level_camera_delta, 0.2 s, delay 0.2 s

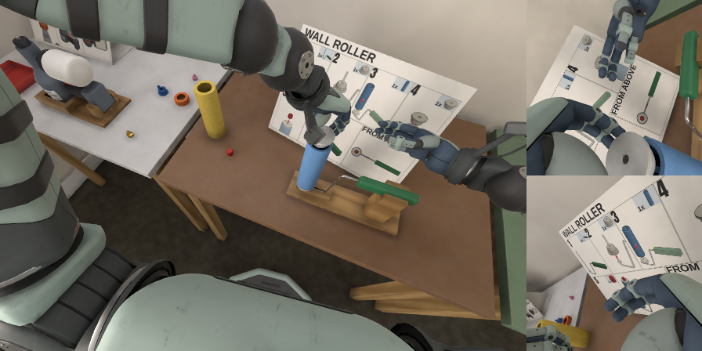R 233 344 283, -97 -4 25, 20 50 84, 46, tips 13 10 105, 20 69 105, 6 69 106, -8 34 55. L 118 355 291, 0 100 -1, -89 0 -45, 41, tips 14 -10 105, 19 -65 106, 5 -64 105, -8 -36 47. Base. Head 13 61. Camera 597, 0 87 49, 100 0 0

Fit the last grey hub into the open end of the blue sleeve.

R500500500t500500500i500500500m500500500r500500500 L500511500500500500485t499488499i500505499m500506498r500500500 B500500500
